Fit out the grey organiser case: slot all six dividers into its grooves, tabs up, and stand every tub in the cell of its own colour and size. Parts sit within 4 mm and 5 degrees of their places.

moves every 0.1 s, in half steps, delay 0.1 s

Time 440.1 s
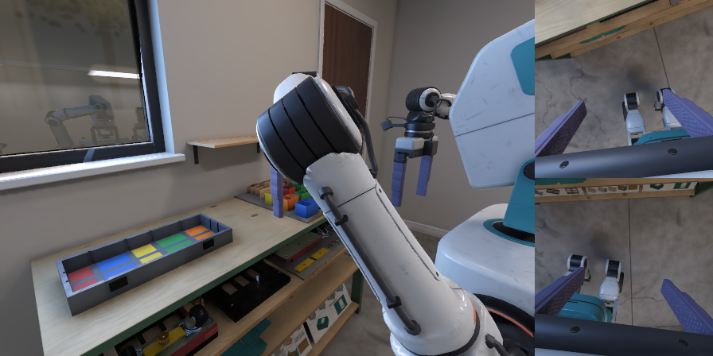C516 R600562415500600500583500556128e673513417 L520556387500600500582500557128e511505314

hold
R500496500 L500496500
R500488500e500488500 L500488500e500488500
R500478500e500474500 L500476500e500474500
R500466500e500464500 L500466500e500464500
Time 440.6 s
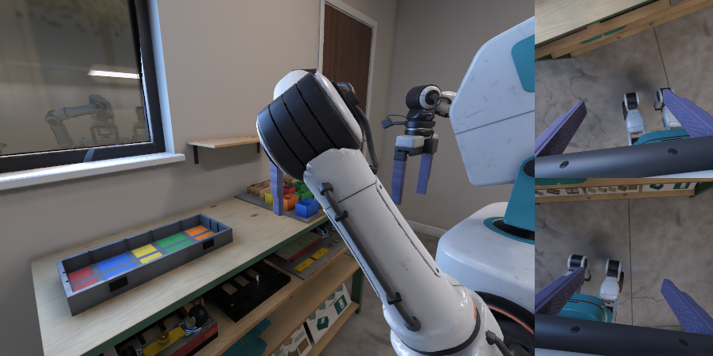C516 R600559415500600500583500556128e673511417 L520553387500600500582500557128e511503314

R500458500e500460500 L500458500e500460500
R500448500e498456500 L500450500e502458502
R500450498e498456500 L500450500e502458502
R500458500e500458500 L500456500e500458500
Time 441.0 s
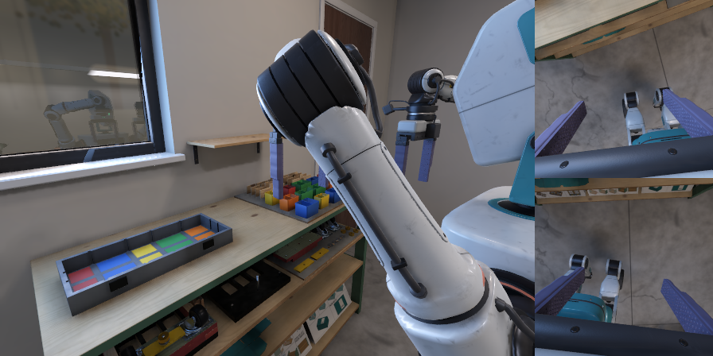C516 R600549415500600500583500556128e672501417 L520542387500600500582500557128e511493315

R500458500e500458500 L500458500e500458500
R500456500e500458500 L500458500e500458500
R500458500e500458500 L500458500e500458500
R500460500e500458500 L500458500e500458500
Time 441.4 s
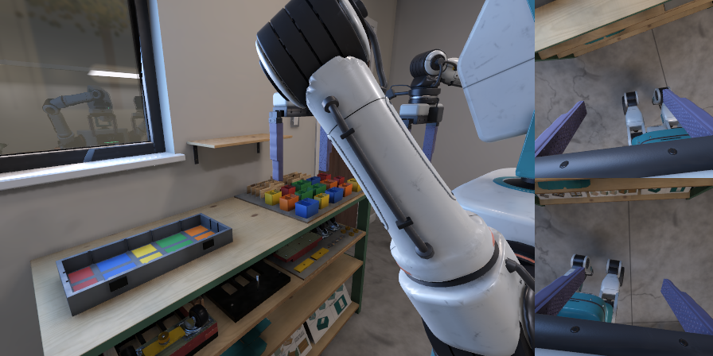C516 R600538415500600500583500556128e672492417 L520532387500600500582500557128e511484315

R500460500e500458500 L500460500e500458500
R500460500e500460500 L500460500e500458500
R500460500e500460500 L500460500e500460500
R500462500e500460500 L500462500e500460500
